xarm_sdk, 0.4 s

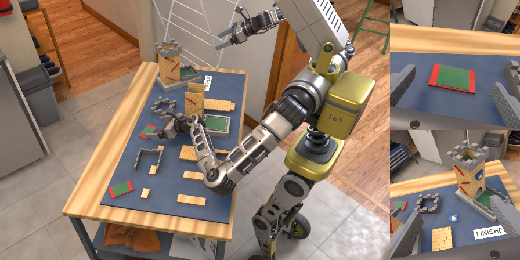R 514 -81 299, 76 41 -51, 47 -88 0, 95. L 552 315 60, 88 19 -44, 21 -98 -1, 106. Base. Camera -192 1007 1001, 44 -57 -69, -79 -61 0
right.set_servo_cartesian([514.0, -81.1, 298.7, -179.9, -59.1, 28.2])
right.set_gripper_position(733)
left.set_servo_cartesian([552.1, 314.7, 60.3, -178.7, -64.0, 11.0])
left.set_gripper_position(819)
base.move(0.0, 0.0, 0.0)

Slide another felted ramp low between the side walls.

right.set_servo_cartesian([513.9, -80.8, 298.9, -179.9, -59.1, 28.1])
left.set_servo_cartesian([561.7, 315.5, 45.2, -178.7, -64.0, 11.2])
